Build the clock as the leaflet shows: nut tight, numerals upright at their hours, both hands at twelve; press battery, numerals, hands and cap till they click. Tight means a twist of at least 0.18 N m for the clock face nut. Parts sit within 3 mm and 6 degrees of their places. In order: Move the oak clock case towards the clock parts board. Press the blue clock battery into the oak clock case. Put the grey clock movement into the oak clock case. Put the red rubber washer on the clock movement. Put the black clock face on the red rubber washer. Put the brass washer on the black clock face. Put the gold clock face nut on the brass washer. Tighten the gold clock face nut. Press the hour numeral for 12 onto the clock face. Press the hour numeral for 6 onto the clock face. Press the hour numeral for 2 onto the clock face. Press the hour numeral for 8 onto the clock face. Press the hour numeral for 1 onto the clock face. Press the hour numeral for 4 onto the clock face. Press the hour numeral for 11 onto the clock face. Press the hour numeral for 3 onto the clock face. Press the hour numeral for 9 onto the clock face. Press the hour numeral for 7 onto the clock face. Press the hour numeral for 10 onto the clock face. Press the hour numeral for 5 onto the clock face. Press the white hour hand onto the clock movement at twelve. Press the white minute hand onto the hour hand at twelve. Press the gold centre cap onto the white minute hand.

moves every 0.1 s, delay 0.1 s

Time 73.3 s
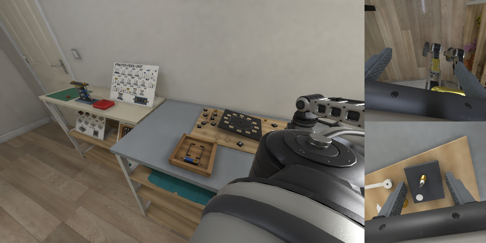C535 R626603345518598490452500412068e608531281 L393531226500600500565500576110e398505161 E451534

R500500500500500500460
R500500500500500500490
R500500500500500500490
R500500500500500500490
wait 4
R500491500
R500481500
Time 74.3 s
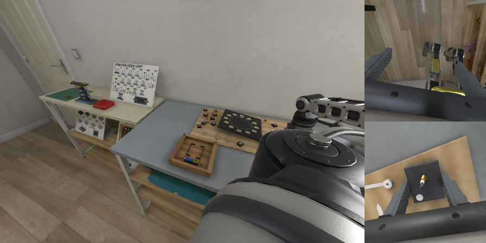C535 R626603345518598490452500412055e608531281 L393531226500600500565500576110e398505161 E451534

R500472500
R500467499
R500466499
R499466500
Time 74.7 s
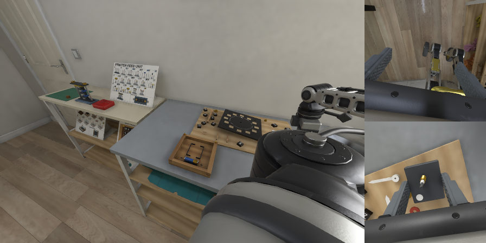C535 R626592345518598490452500412055e608527279 L393531226500600500565500576110e398505161 E451534

R496466500500502500500e499492500
R489469500500504500500
R469482499501511501500
R449495499502519502500
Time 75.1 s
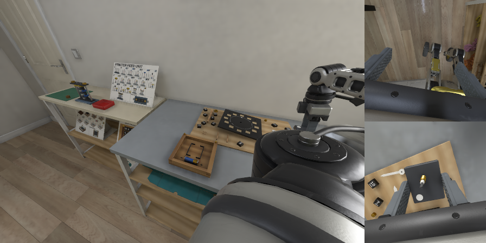C535 R623577345518598490449501414055e607522278 L393531226500600500565500576110e398505161 E451534

R438504499502523502500
R435509499501524502500
R434511498501525502500
R433511498501525502500
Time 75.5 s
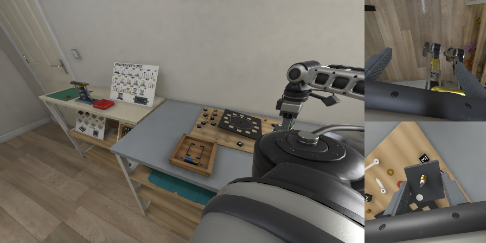C535 R598577344513598488425502434055e607522280 L393531227500600500565500576110e398505161 E451534

R433511499500525502500
R433511499500525502500e494508530
R433511499500525501500
R434510499499525501500
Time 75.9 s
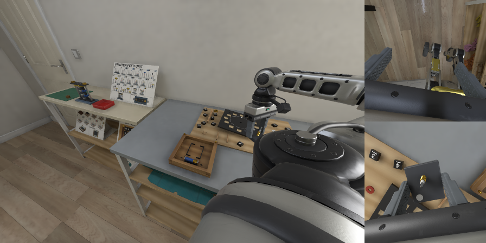C535 R569582343506599485406501467055e605523291 L393531226500600500565500576110e398505161 E451534

R433510498498525502500
R433511499499524501500
R435511499499524501500
R439511499498523501500
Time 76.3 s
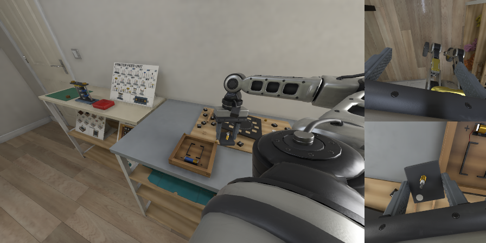C535 R544586342500599483400500499055e598526309 L393531226500600500565500576110e398505161 E451534

R449511499498519501500
R460512499498515501500
R474513500499510501500
R485513500500506500500
